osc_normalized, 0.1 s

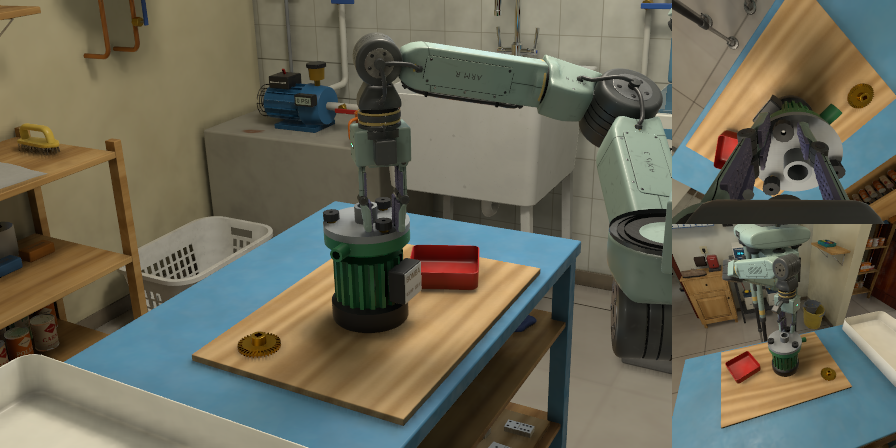R 650 -170 207, 0 0 -100, 83 56 0, 35. Base. Camera 170 943 676, 42 -83 -37, -90 -43 -6

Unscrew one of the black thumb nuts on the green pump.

[0.000, 0.000, 0.000, -0.003, 0.000, -0.358, 0.42, 0.000, 0.000, 0.000]
